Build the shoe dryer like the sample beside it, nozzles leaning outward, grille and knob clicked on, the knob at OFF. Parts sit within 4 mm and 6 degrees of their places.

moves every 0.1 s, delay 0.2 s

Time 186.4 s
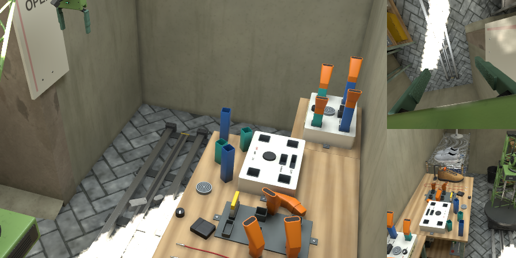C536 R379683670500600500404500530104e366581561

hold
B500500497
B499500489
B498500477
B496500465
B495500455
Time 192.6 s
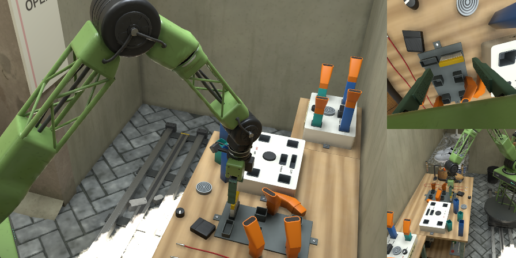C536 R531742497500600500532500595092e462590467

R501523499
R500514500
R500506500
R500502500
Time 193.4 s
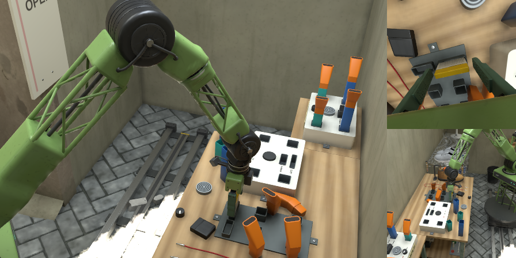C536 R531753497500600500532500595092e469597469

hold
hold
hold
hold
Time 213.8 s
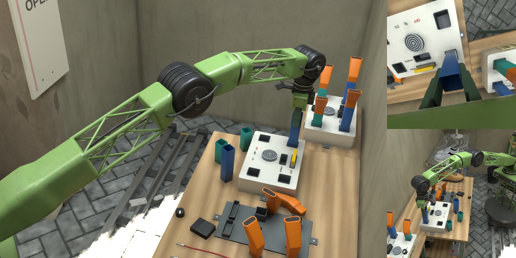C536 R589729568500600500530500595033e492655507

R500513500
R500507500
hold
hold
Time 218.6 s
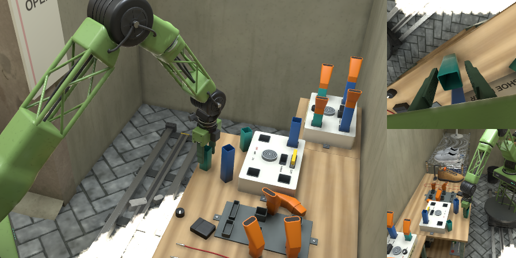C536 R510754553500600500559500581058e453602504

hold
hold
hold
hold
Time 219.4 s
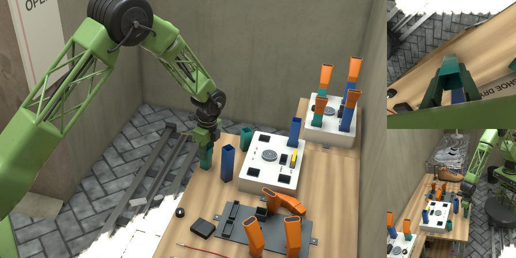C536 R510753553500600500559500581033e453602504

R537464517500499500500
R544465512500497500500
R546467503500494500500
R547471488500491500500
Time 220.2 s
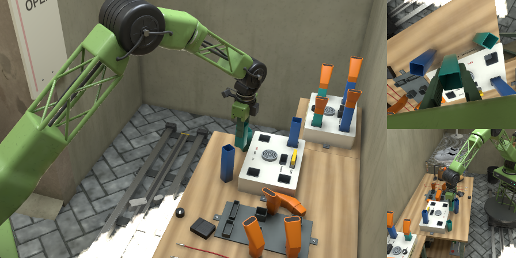C536 R542728551499600500545500589033e461604496

R509515457499493500500
R501515470
R498510482500499500500
R498506492
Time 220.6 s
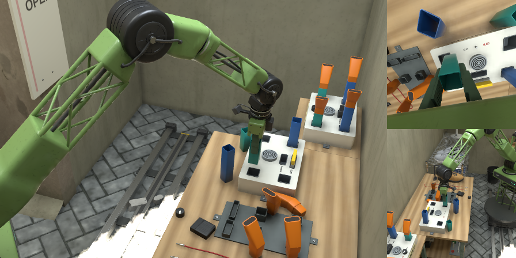C536 R550731532500600500532500595033e467603485

R499503497
hold
R500500500
hold
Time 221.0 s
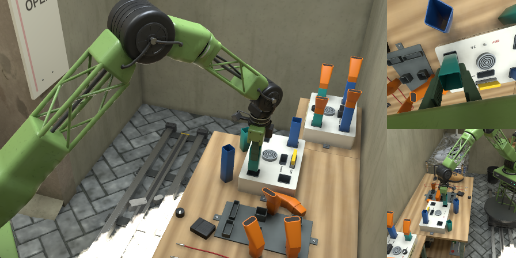C536 R549734529500600500531500595033e468602483

hold
R500508500
R501515500
R501517500
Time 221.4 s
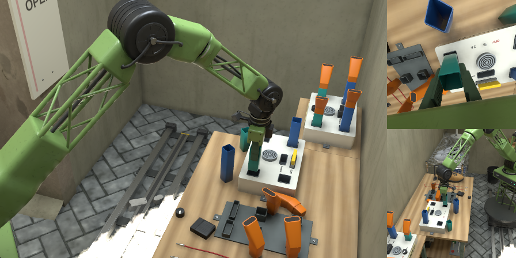C536 R549734529500600500531500595033e468602483

R500513500
R500514500500500499500
R500518501
R500517501
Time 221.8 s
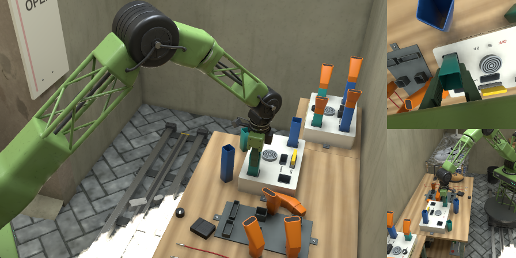C536 R550740529500600500531500595033e470605484

R500513501
R500508501
hold
hold
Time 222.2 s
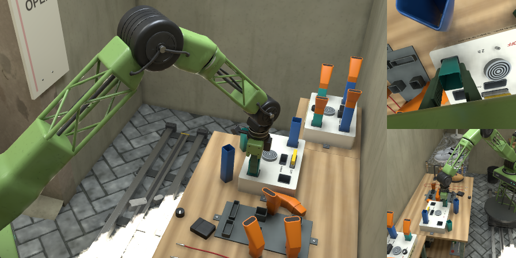C536 R549747529500600500531500595033e472608486

R500503501500500500514
hold
hold
hold
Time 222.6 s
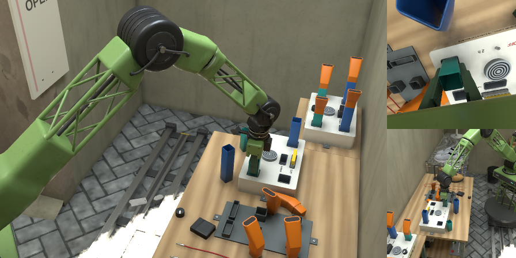C536 R549748529500600500531500595044e473609486

R500490500
R500476500
R496462498
R489455494500499500500
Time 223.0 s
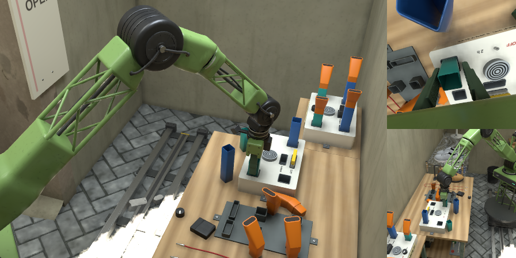C536 R549745529500600500531500595047e472608486

R476466487500497500500
R459491478500495500500
R449512472500493501500
R445517470500493501500
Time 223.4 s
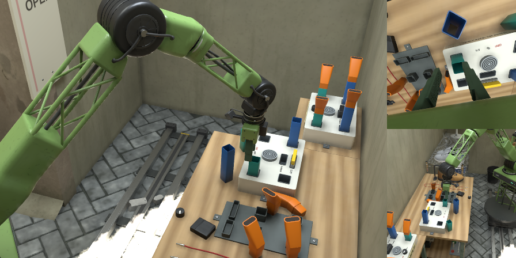C536 R542729525501600500528499596047e463597481

R445516470500493500500
R445516471499493500500
R445517471499493501500
R446517471500493501500
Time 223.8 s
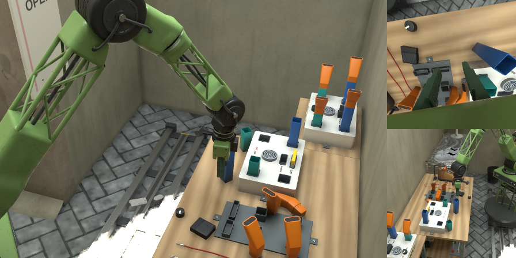C536 R518737512501600501518499598047e453586475

R448518472500493501500
R453520474499494501500
R465521481499495501500
R482520490
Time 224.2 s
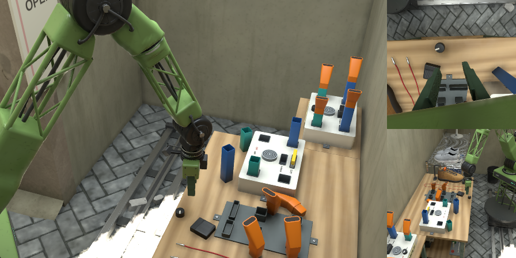C536 R495744500501600500507500600047e447580472

R494515497
R499509500
hold
hold
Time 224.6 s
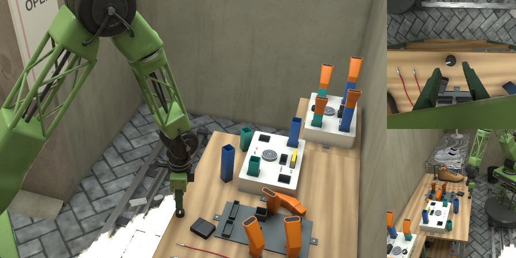C536 R488752496500600500504500600047e449582473

hold
hold
R500509499500499500500
R501519498
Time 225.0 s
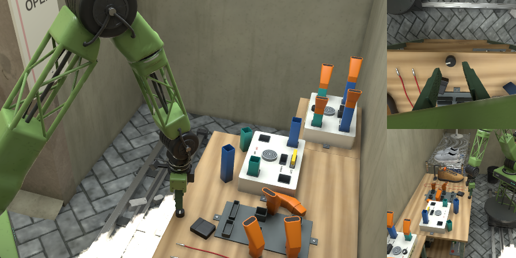C536 R488752496500600500504500600047e449582474

R502526498500499500500
R501527499
R500522500
R500514500
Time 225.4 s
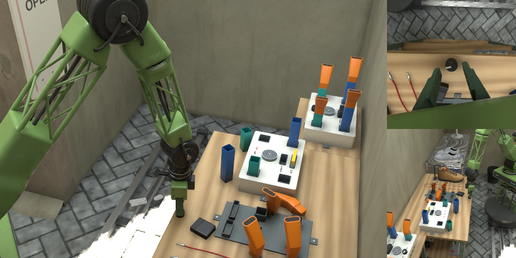C536 R488760495500600500503500600047e454587476

R500506500
hold
R500500500
hold
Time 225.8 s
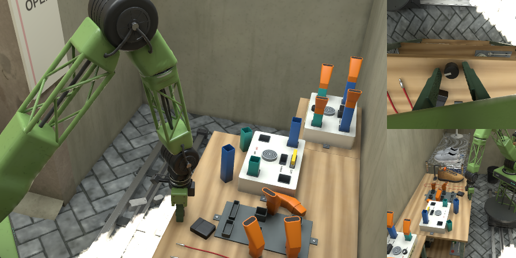C536 R488766495500600500503500600047e459592479

R500500500500500500470
hold
hold
hold
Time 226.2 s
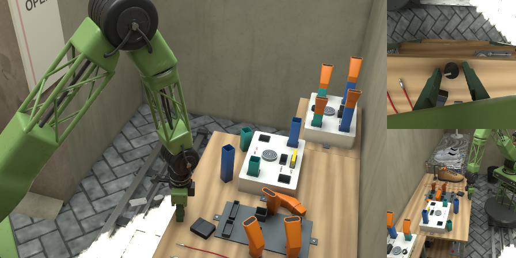C536 R488766495500600500503500600043e459592479

hold
hold
R500497500
R501485501500499500500
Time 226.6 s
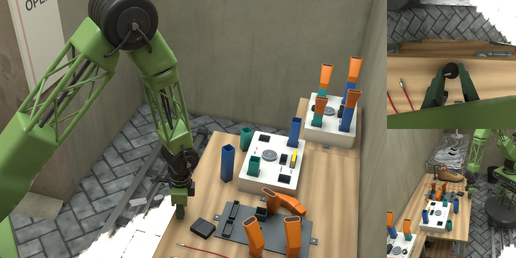C536 R488766495500600500503500600029e459592479

R503472503500496500500
R512466511500484500500
R523467521500471500500
R528470525500465500500
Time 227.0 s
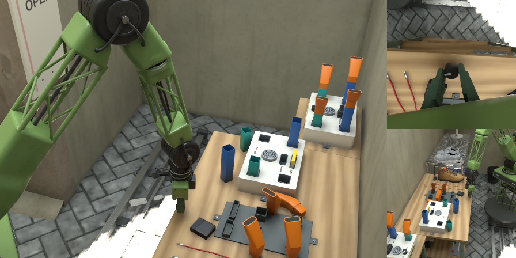C536 R489758496500600500497500600029e455588476

R529471526500464500500
R529472526500464500500
R529472526501464500500
R529472526501464500500
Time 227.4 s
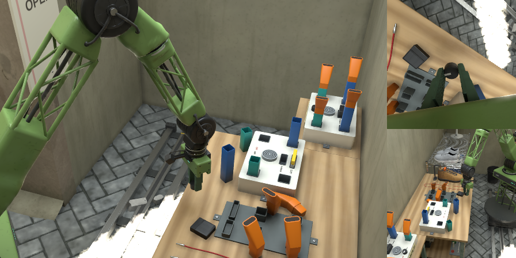C536 R502744507500600500447500585029e449583476

R529472526500463500500
R529473526500463499500
R529473526500464500500
R529472526500464500500
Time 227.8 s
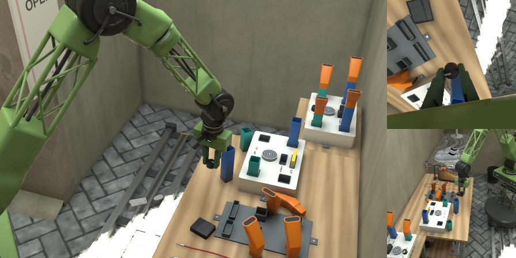C536 R514732518500600500410500544029e448583477

R529473526501464500500
R528472525501464500500
R529472526500464499500
R529472526500464499500
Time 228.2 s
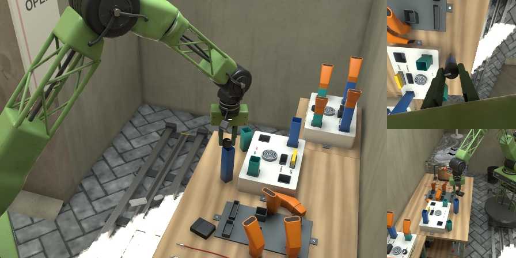C536 R527720530499600500400499491029e450585480

R528473526500463500500
R529473526501463500500
R528474526501464500500
R529482526500464500500
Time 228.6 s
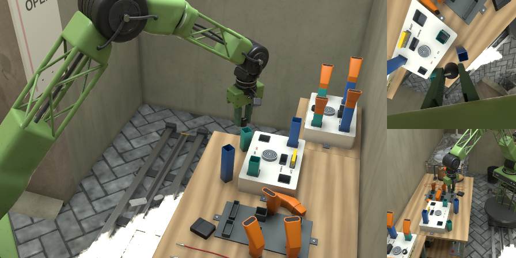C536 R539707541499600499420499440029e453590484

R528495525500466500500
R521524518500475499500
R512550510501485499500
R505562505501493500500
